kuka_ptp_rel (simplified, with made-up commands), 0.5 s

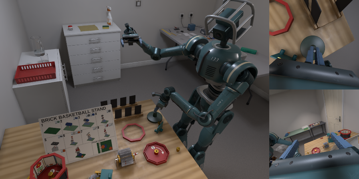R joints 58 38 -6 75 -63 88 -44, 543 -254 1313, 21 97 -7, 97 -22 -5, 110. L joints 40 9 -73 96 -150 79 36, 402 -80 852, 27 -26 -93, -64 -77 2, 8. Torso joints 474. Base. Camera 949 878 1789, -30 -77 -57, -94 34 3

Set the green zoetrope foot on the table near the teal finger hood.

R: PTP_REL {A1 0.01, A2 0.00, A3 0.00, A4 0.05, A5 -0.01, A6 -0.02, A7 0.04}
L: PTP_REL {A1 -0.17, A2 0.03, A3 -0.17, A4 -0.45, A5 -0.15, A6 -0.56, A7 -0.10}
L: GRIP(0.5)
